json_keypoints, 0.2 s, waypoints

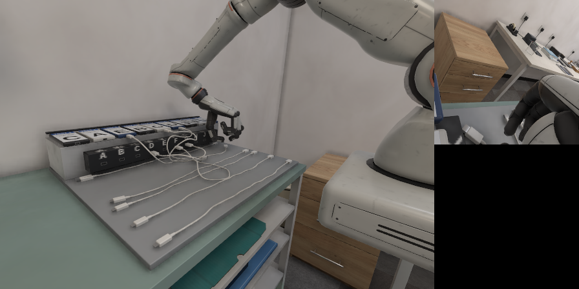R 597 -104 46, -12 -11 -99, -69 -71 17, 3, tips 25 49 154, 25 85 157, 8 61 105, -14 57 94, -30 55 85. Base. Camera 123 526 254, 62 -74 -27, -76 -65 5
{"arm": {"points": [611.5, -90.8, 164.0, 605.1, -96.3, 43.7, 589.1, -112.6, 47.6], "thumb": [24.5, 48.7, 154.5], "index": [25.5, 85.1, 156.9], "middle": [8.4, 61.4, 105.3], "ring": [-14.1, 57.0, 93.5], "little": [-30.2, 55.3, 84.6]}, "base": [0.0, 0.0, 0.000]}

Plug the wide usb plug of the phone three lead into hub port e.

{"arm": {"points": [610.8, -89.7, 163.7, 604.9, -95.4, 43.4, 589.0, -111.8, 47.2], "thumb": [24.6, 48.2, 154.4], "index": [25.4, 84.9, 156.0], "middle": [8.3, 61.4, 105.5], "ring": [-14.2, 57.0, 93.7], "little": [-29.8, 55.3, 84.6]}, "base": [0.1, 0.0, 0.000]}
